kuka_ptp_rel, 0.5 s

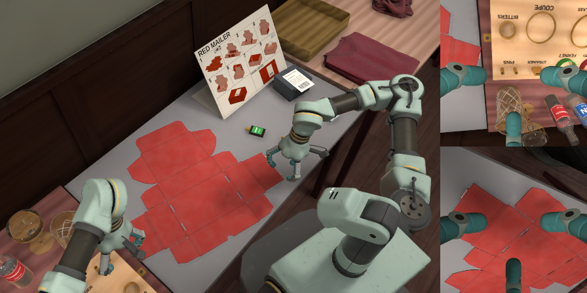R joints 99 52 -97 129 -111 92 129, 388 -182 158, 1 17 -99, -17 97 17, 59, tips 0 -38 140, 33 19 140, -33 19 140. L joints 141 65 -121 119 -115 126 142, 369 384 297, 0 14 -99, -74 66 10, 59, tips 0 38 140, 33 -19 140, -33 -19 140. Torso joints 326. Base. Camera -52 359 1185, 49 -33 -81, -56 -83 0

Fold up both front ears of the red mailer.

R: PTP_REL {A1 0.01, A2 -0.12, A3 0.01, A4 -0.02, A5 -0.01, A6 0.03, A7 0.08}
R: GRIP(59.6)
L: PTP_REL {A1 0.01, A2 0.08, A3 -0.06, A4 -0.06, A5 -0.05, A6 -0.01, A7 -0.12}
L: GRIP(59.3)
SET_base({forward 5.2, left 21.2, turn_left -1.34})
